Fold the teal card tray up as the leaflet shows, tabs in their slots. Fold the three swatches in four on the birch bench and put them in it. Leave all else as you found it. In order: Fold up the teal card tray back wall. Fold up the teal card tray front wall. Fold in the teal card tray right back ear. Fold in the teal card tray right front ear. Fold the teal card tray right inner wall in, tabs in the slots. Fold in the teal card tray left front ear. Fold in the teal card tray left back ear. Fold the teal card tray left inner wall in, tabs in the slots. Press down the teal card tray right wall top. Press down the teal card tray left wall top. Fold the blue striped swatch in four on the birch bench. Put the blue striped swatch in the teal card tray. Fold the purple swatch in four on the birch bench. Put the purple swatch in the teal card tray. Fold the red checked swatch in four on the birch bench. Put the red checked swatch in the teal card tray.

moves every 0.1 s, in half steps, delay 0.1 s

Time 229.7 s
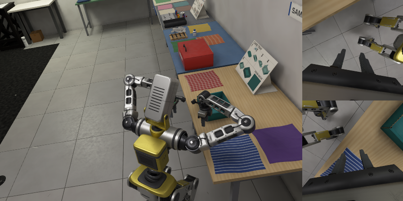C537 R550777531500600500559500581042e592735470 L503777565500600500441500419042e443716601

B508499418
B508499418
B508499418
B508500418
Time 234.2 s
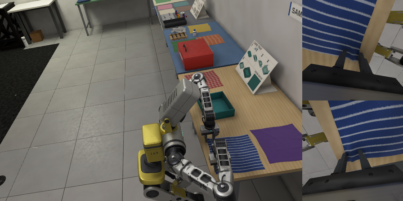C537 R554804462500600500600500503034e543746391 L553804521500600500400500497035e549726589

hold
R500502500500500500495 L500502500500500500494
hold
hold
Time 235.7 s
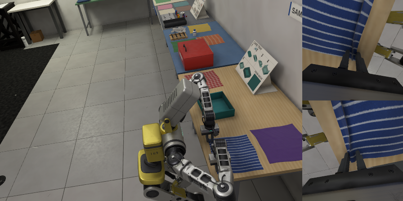C537 R554804462500600500600500503014e543746391 L553804521500600500400500497014e549726589

R500502500
hold
R500502500500500500495 L500502500500500500496
hold
L500502500500500500497
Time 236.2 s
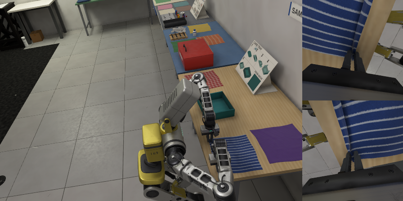C537 R555804463500600500600500503010e543746391 L553804521500600500400500497010e549726589

hold
R500502500500500500495 L500502500500500500495
R500502500500500500495
hold
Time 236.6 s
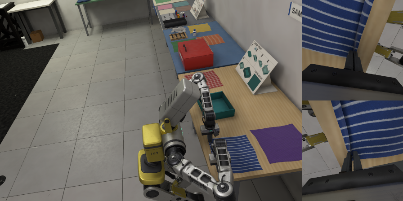C537 R555804463501600500600499503007e542746391 L553804521500600500400500497002e549726589

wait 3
R501492498500500503500 L502492501500500503500
R503480500501500506500e498486503 L504480501499500504500
R511468499499500507500 L510466500499500507500
R520458501498500509500 L520458501500500510500
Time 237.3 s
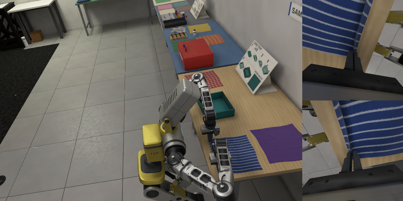C537 R555801462498600500600502503006e542744392 L553801521498600500400498497002e548726590

R530456501500500510500 L530458501500500510500
R537458501500500510500 L539460503500500510500
R546464501500500510500 L548464500500500510500
R556468501500500510500 L556468501500500510500
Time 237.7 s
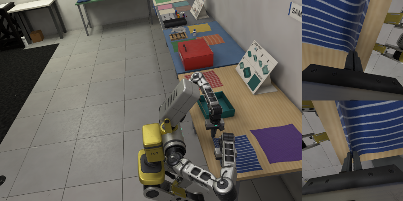C537 R562792463490600500599510503006e545741395 L561792522490600500401490497002e548726590

R561474500500500510500 L560474502500500510500e511502480
R564480500500500510500 L564480503500500510500
R566488501498500509500 L567488502501500508500
R570494502498500509500e530494536 L568494501501500508500
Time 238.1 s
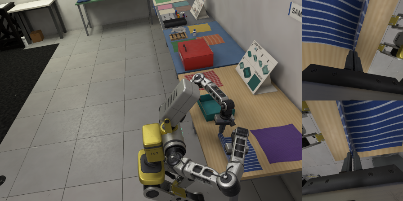C537 R576786463482598500598518503006e551740402 L574786522482598499402482498002e551728585

R568500501500502510500e530496539 L570502502501500508500
R567508500501500508500 L567508502500500510500
R563516501499500507500 L563516501500500510500
R558520500498500509500 L560520502501500508500
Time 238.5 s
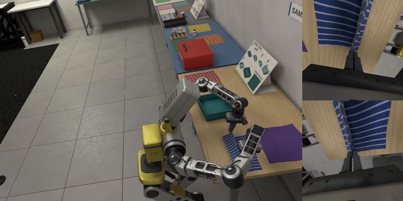C537 R591787463475597500597525503006e558741411 L589787522474597499403474498002e557733576

R551528500498500509500 L553528501499500507500
R544534499499500507500 L544534502499500507500
R534536502501500508500 L534538502501500508500
R526538500500500510500 L524538502501500508500
